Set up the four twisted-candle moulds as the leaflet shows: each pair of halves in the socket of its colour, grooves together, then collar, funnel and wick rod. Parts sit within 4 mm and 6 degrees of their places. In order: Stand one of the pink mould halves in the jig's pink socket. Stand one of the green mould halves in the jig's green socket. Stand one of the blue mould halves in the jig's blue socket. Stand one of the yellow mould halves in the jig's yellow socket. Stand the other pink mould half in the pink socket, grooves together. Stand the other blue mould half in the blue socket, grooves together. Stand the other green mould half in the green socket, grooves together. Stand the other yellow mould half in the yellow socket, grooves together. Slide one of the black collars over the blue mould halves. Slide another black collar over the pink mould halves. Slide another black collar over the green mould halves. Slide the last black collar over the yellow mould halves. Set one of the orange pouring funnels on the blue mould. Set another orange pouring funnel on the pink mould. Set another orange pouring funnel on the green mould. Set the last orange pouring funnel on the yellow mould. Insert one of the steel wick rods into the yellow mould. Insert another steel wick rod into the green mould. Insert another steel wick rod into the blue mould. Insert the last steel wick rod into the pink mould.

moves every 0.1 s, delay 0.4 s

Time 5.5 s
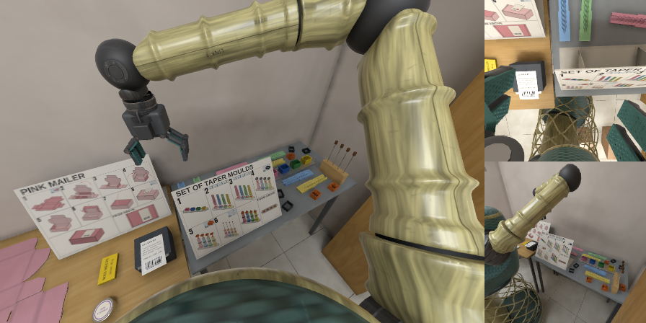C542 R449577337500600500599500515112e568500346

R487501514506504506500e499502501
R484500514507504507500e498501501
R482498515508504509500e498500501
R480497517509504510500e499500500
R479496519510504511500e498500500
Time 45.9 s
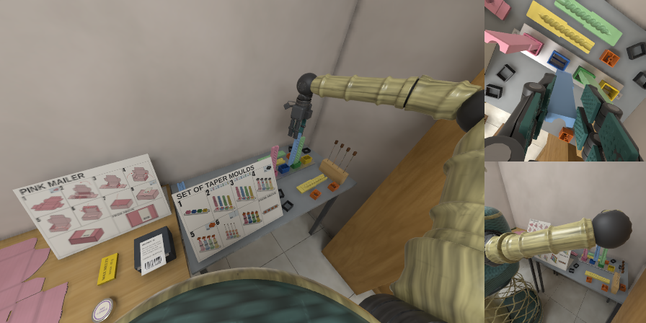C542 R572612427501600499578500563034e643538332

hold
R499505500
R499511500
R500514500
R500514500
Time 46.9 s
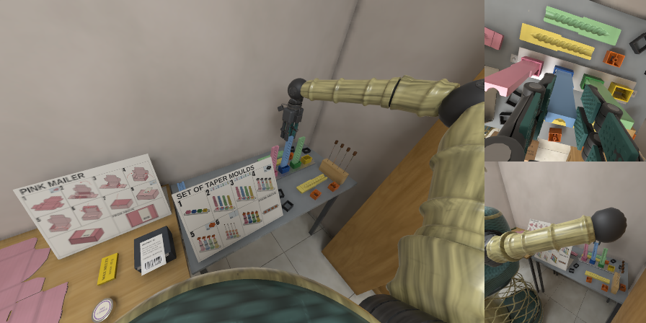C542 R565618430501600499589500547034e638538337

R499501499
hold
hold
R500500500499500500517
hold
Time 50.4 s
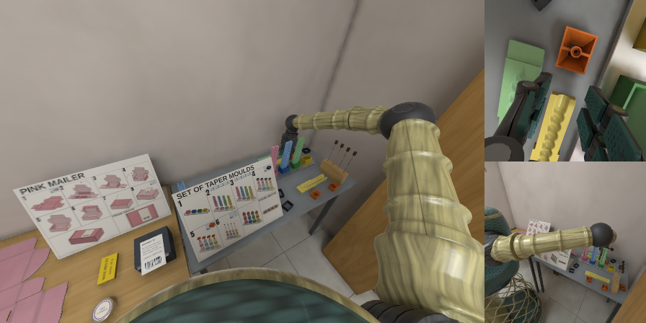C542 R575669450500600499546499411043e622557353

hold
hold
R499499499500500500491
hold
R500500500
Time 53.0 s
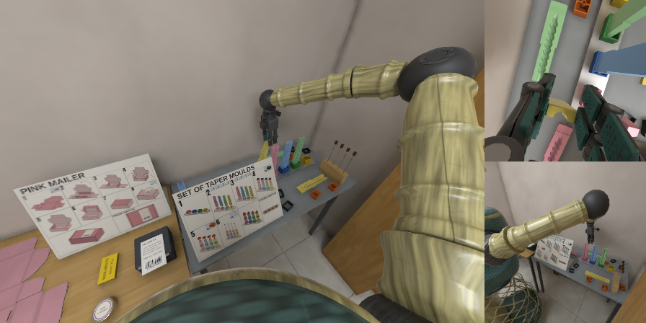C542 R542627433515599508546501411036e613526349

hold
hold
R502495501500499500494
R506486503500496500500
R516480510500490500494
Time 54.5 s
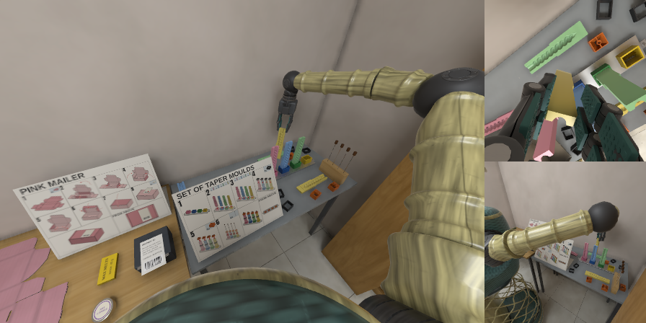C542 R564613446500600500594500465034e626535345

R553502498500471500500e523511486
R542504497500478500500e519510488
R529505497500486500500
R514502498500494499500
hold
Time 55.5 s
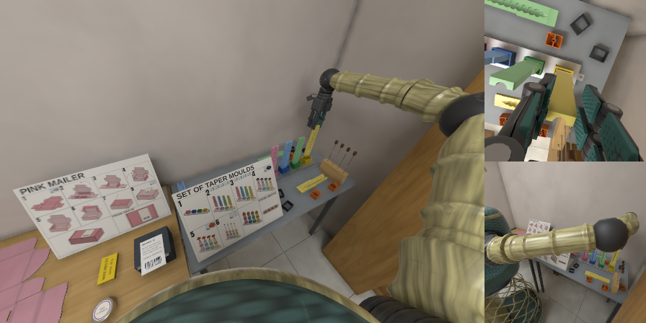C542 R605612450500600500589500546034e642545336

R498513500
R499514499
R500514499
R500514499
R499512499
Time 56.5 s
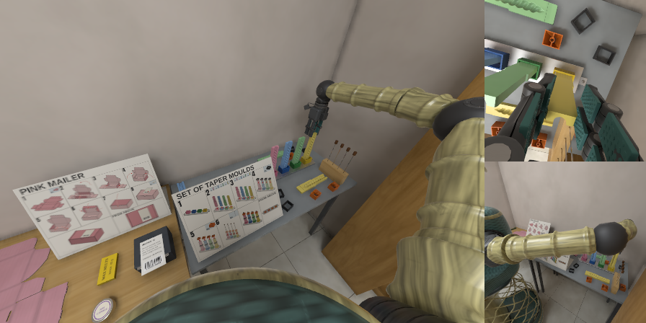C542 R605625450500600500589500546034e642548337

hold
R500499499
hold
hold
hold
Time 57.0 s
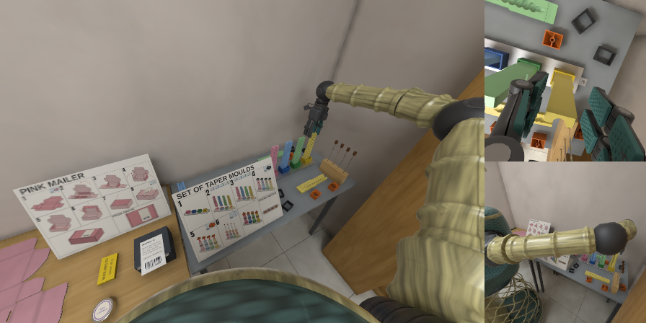C542 R605625450500600500588500547051e642548337

R490502508500501499500e491504509
R479506515500503499500
R464511515500506500500
R453513509500511500500
R446513498500514500500e479500515
R443513488500516500500e486500509
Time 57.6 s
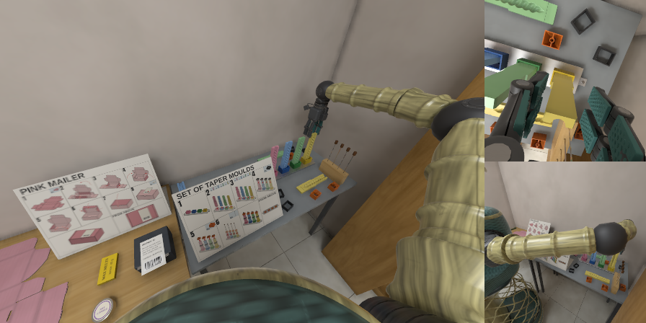C542 R604625452500600500589500546051e641549339

R443513480500518500500e489497506
R445512476500519500500
R446512474501520501500
R447512472500521501500e488492505
R448513471500522501500e486495507
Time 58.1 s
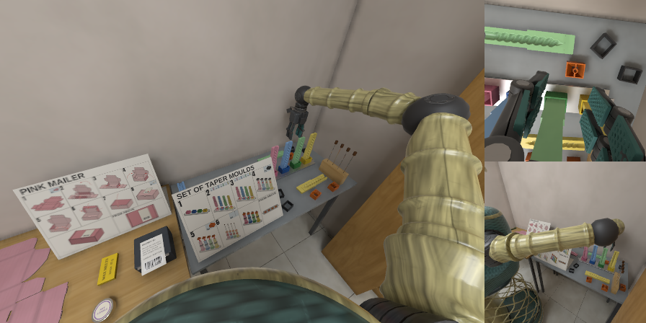C542 R579633453501600499597499526051e629549347

R449513471500523501500e484495508
R449514470499523500500e481494508
R449514469499523500500e478493509
R449514469500523501500e476493510
R449514469500523501500e474493510
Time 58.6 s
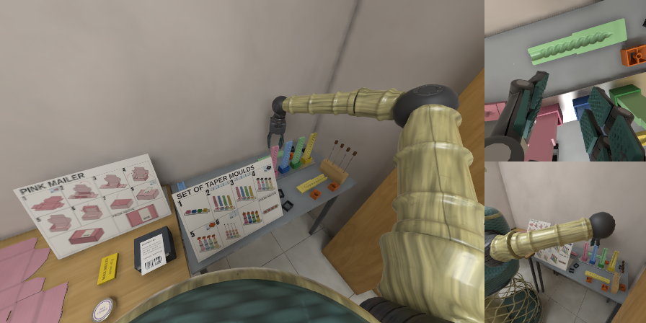C542 R549640439501600500599499487051e622545350

R450516469500523501500e470495511
R449516470500523500500e466496512
R449516470500522500500e463496512
R449516470500521501500e462497511
R450516470500519501500e461499510
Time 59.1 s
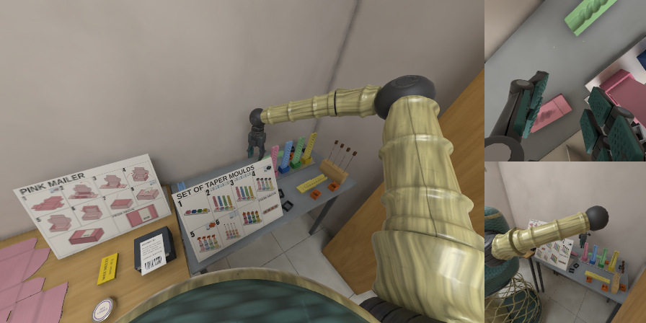C542 R522648422501600500584499446051e609541356

R450516471500518501500e457500510
R450516471500517501500e456501509
R452515472500515501500e457501507
R462511477500511500500e465500504
R474507483500507500500e475502503
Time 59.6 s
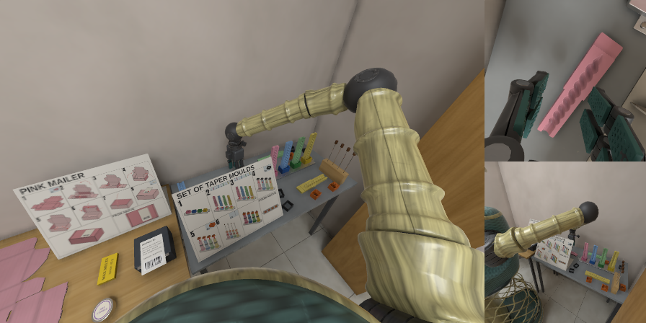C542 R494657405501600500556500417051e588538362

R487504491e489501501
R496501497500501501500
hold
hold
R500513500
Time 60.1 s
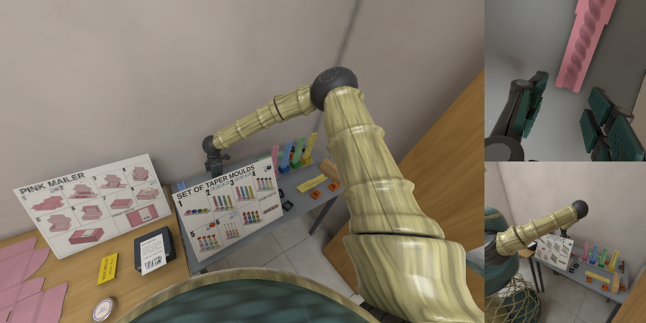C542 R472664392501600500534500406051e567539365

R500526500499500500500
R500527500e496517505
R500519500e497514504
R500510499
R500503500
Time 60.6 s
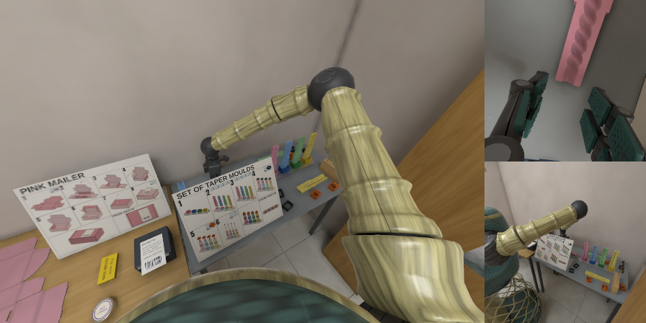C542 R471667391500600501533500406051e566540366

hold
R500500500500500500483
hold
hold
hold
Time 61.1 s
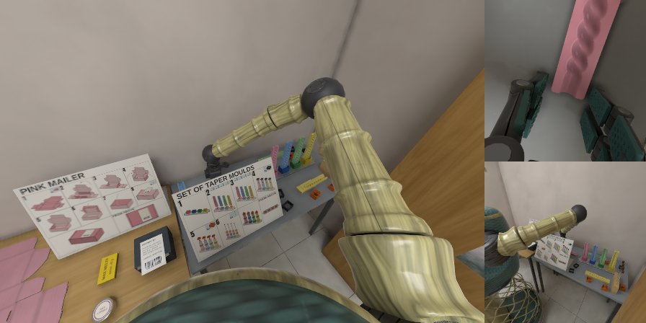C542 R471676391500600500533499406051e564546367

hold
hold
R500487500500500499500
R500473500501500498500e501482495
R501458500502500495500e498472492
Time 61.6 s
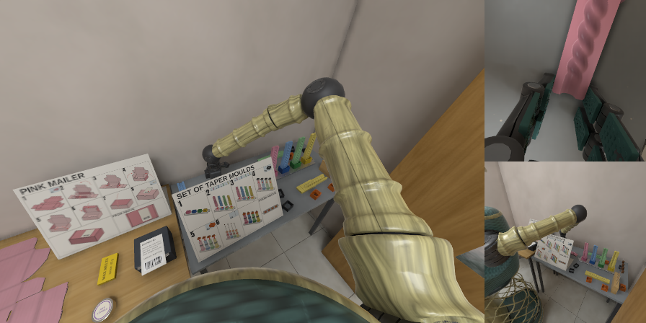C542 R471676391500600500533499406036e564546367

R505451500503500491500e492463488
R510447504504500488500e489458485
R517448506504500487500e494462485
R526452509e514468486
R534458512499500501500
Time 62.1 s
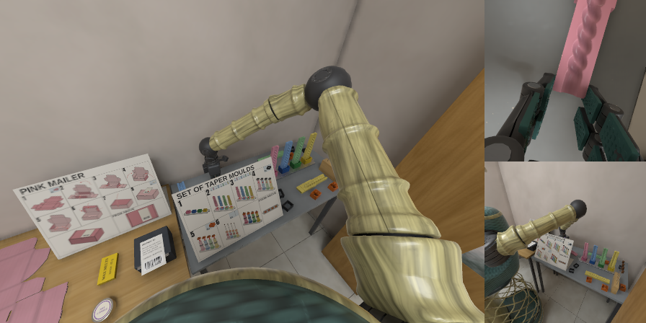C542 R471663391506600502533500406036e564538365

R539465513496500512500e557479483
R541472514493500520500e567482479
R541479514491500523500e568490479
R541485514492500521500e560498481
R540493515497500509500e538498485
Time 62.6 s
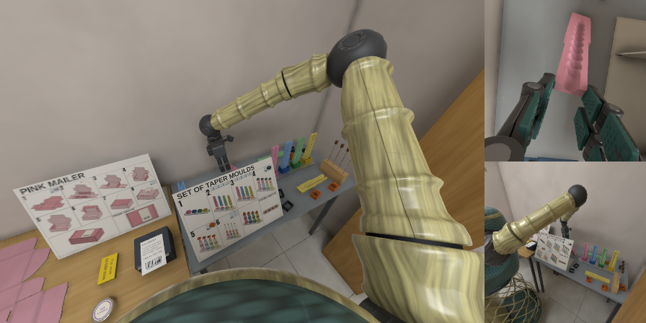C542 R485637396514599505533500406036e570520357

R537500513501500497500
R530504510503500488500
R523507508504500485500
R514506505503500489500
hold
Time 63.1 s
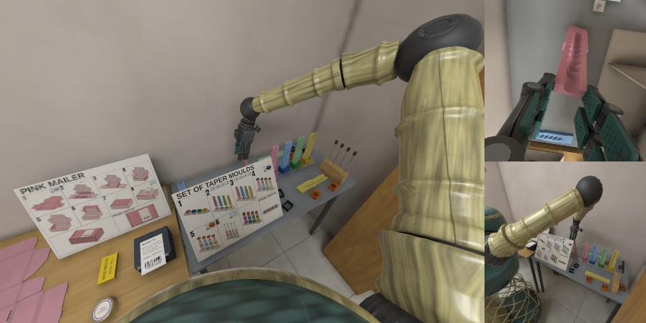C542 R506627404484599495533500406036e601514347

hold
hold
R500493499500498499493e504499499
R502483497500493500500e510497495
R510476493500483500500e521496489
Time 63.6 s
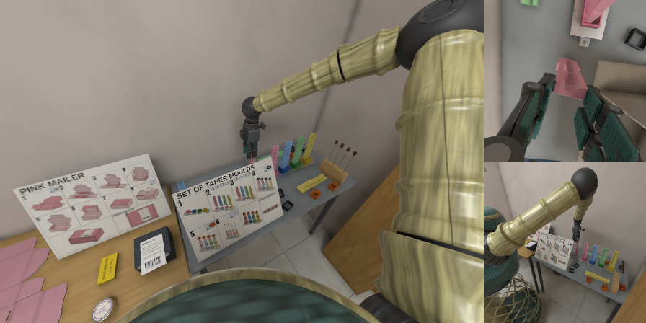C542 R515628407500600499533499406036e596507344

R516474488500473500500e530499486
R520474487500467500500e536502485
R523478487500465500500e537506485
R524482489499464500506e535509486
R525485492499464500500e533511487
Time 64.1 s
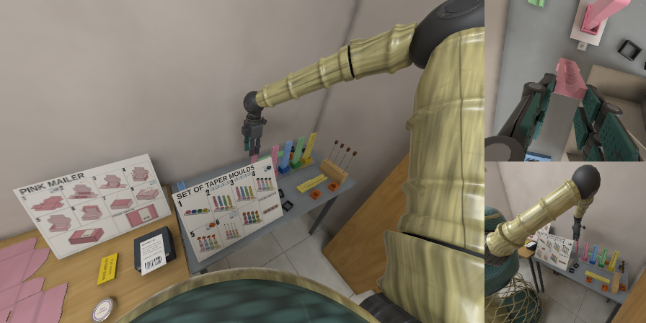C542 R517622405500600499545499411034e601506342

R525488495499466500500e530512489
R524492498499468500500e527513491
R525496502500469500500e524514492
R526499506500469500500e522515493
R527502510500468500500e519518496
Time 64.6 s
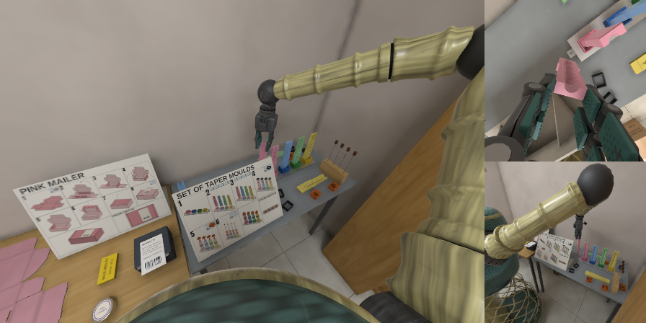C542 R531610399500600499593500464034e621510334

R528506514500468499500e516519499
R524510516500473499500e512517501
R517509514500480500500
R508505507500490500500
R502500502
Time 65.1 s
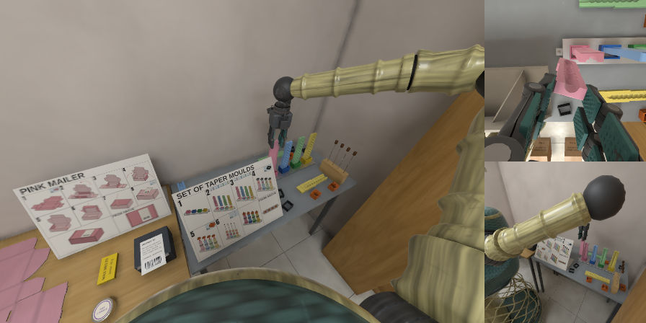C542 R546609402500600498597500523034e634518330

hold
hold
R499505501502499500500
R498511502
R498514501502500500500
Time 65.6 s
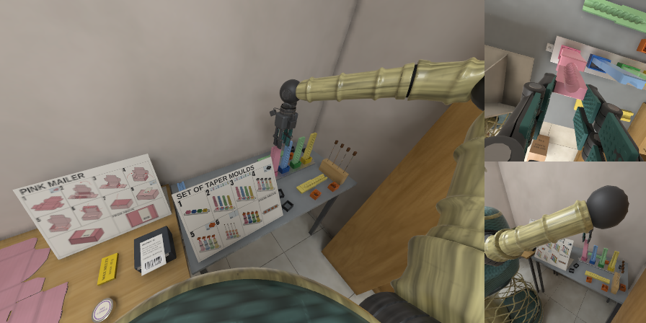C542 R552612407501600498589500546034e638524330

R499514500
R499514499e501507503
R500514499e501508504
R500514500e500507504
R499513500
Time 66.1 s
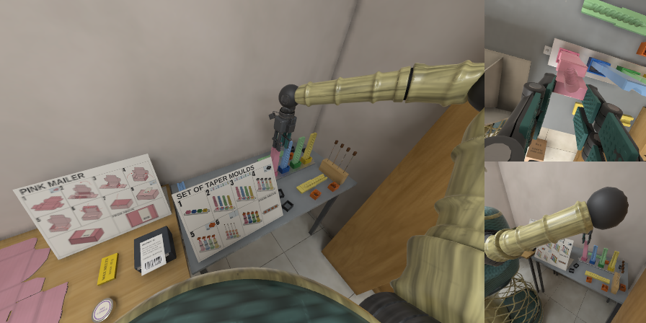C542 R552617407501600500588499547034e638525331

R499508500
hold
hold
R500500500500500500517
hold
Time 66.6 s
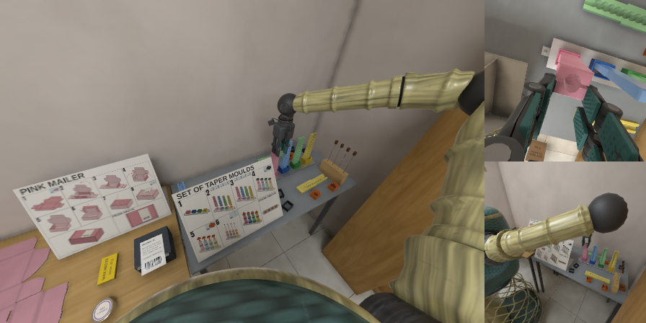C542 R552625407501600500588499547034e638528333

hold
hold
hold
hold
R497489498
R493478496
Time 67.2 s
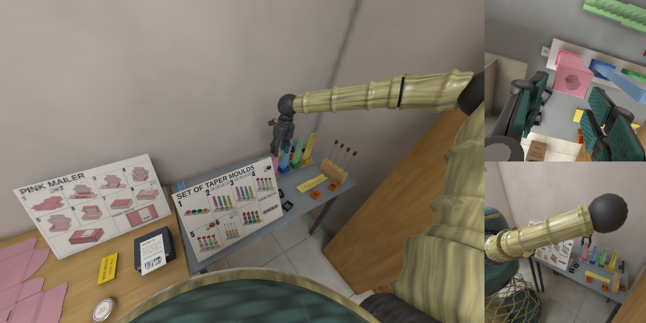C542 R552625407501600500588499547051e638528333

R482475495501500500500
R469479494501500501500e486488505
R456487493501500501500e477490512
R447496493502500501500e468490518
R442504493502500501500e463491521
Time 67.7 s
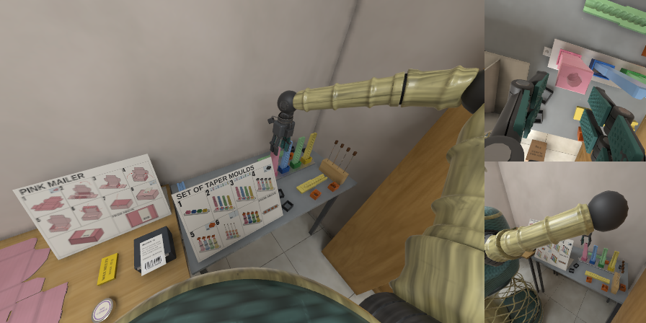C542 R551621407501600500588499547051e637526332

R442508492502500501500e460494522
R443514493502500502500e460497521
R444517494502500502500e459499521
R445519494502500502500e458502521
R445521494503500502500e457504520
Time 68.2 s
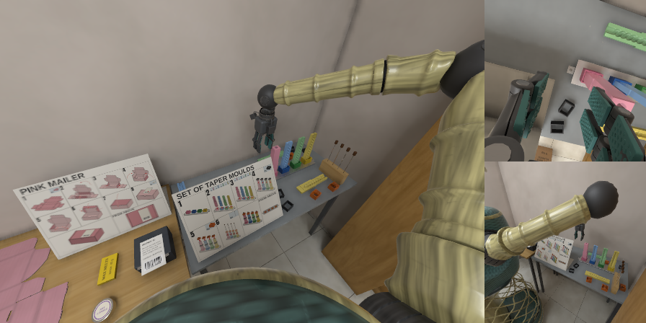C542 R527616403499600503588499547051e623520339

R446522494503500502500e456505518
R447523494503500502500e454507517
R447525494503500502500e453509516
R448526494503500502500e453511515
R448527494503500502500e452512513
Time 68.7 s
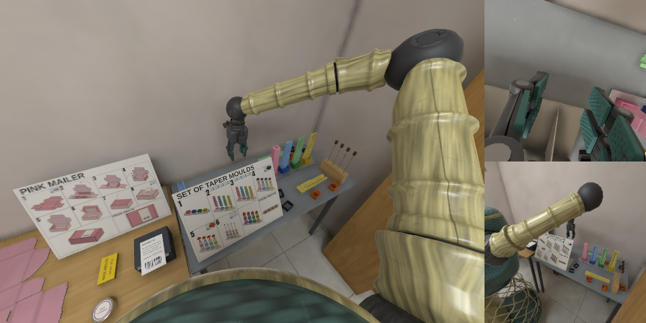C542 R496625400497600508589499547051e599519351

R449528495503500502500e451514511
R449528495503500502500e451517510
R449528496503500502500e451518508
R449529495502500502500e451520506
R450529495502500502500e451522504
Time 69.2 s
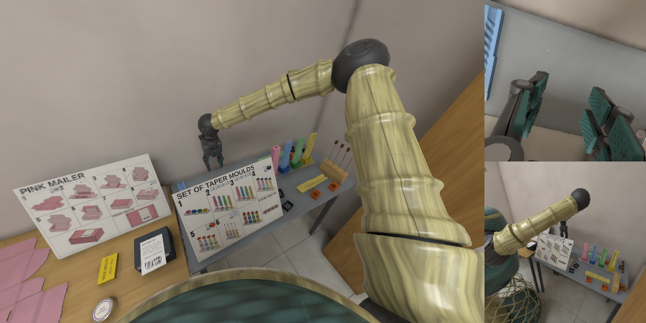C542 R467639396495599512589499546051e572524359

R450528495503500502500e452521501
R453526495e454524500
R461520496
R473514498
R487507500
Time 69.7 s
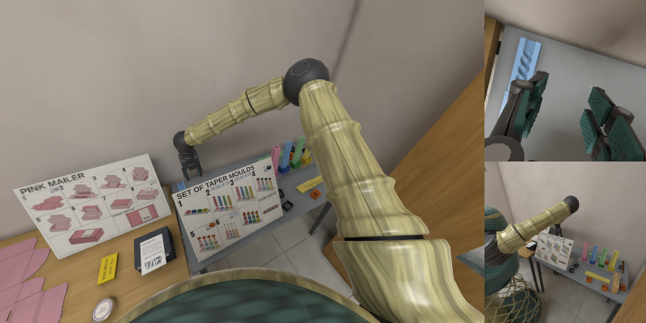C542 R439654393492598516589500546051e544535363

hold
hold
hold
hold
hold
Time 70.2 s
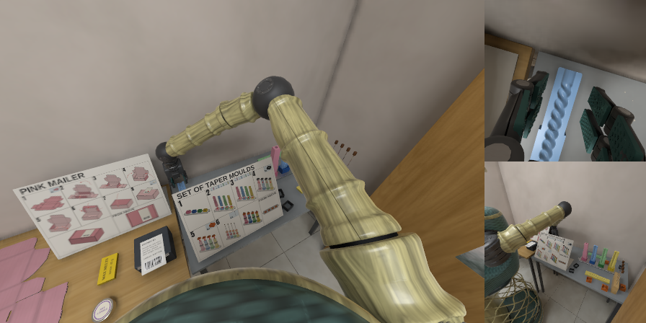C542 R421664391492598518589499546051e527544362

hold
R501500501
hold
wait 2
R499508501
R498516503e496512502
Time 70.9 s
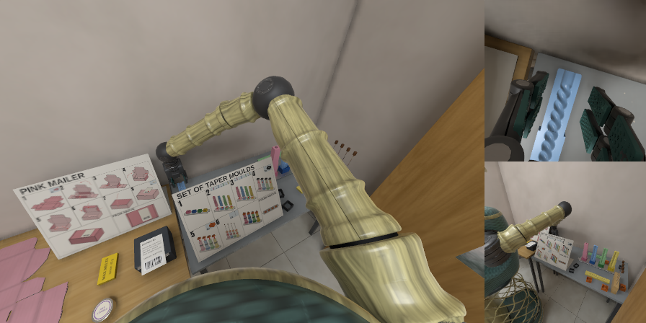C542 R421664391491598518589500546051e527544362

R498520503e495514502
R498520503e494515502
R498516503501500500500e496511501
R499512502e497509501
hold
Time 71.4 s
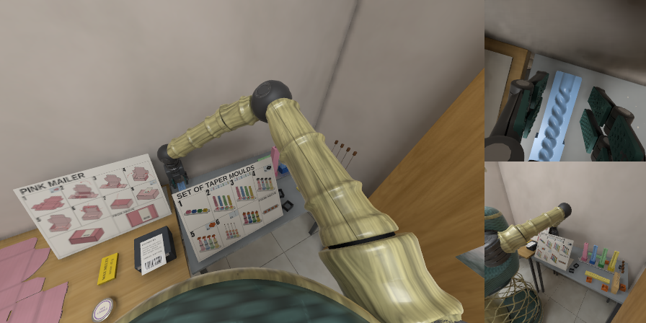C542 R421668393491598518589500546051e526546363

R500501500
R500499500500500500482
hold
hold
R500500500
